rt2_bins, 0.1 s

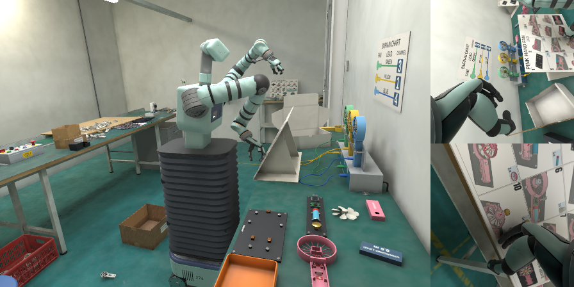R 315 -43 28, 0 -42 -91, 100 0 0, 34, tips 13 15 104, 18 63 105, 4 62 105. L 404 305 433, 30 30 -90, -70 71 0, 13, tips 14 -22 90, 14 -57 92, 6 -37 62. Base. Camera 550 -1323 485, -32 91 -27, 95 31 -7

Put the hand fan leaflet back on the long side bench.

0 134 128 128 128 128 128 144 128 128 128 128 128 128 128 128 128 128 128 128 128 128 128 214 128 128 128 128 128 128 128 128 128 128 128 128
